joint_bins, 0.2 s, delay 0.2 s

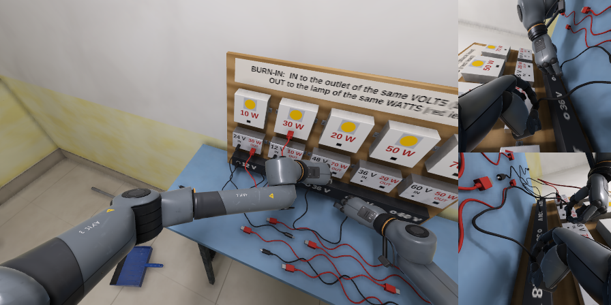R joints -19 50 -10 88 -51 19 42, 504 -403 76, 64 -23 -73, 52 84 18, 1, tips 16 32 108, 25 56 110, 6 44 66, -13 42 58. L joints 54 7 -75 74 23 -23 -12, 560 -273 176, 62 -26 -74, 17 97 -19, 2, tips 17 -33 107, 25 -58 109, 6 -45 65, -13 -42 58. Torso joints 820. Base. Camera 131 2 726, 70 2 -72, 3 -100 0

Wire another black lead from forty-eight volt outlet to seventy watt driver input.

142 130 123 113 131 132 131 0 128 132 126 127 124 126 128 128 128 128 128 129 143 120 122 108 147 137 122 0 129 124 126 127 132 126 128 128 128 128 128 128 128 128 128 128
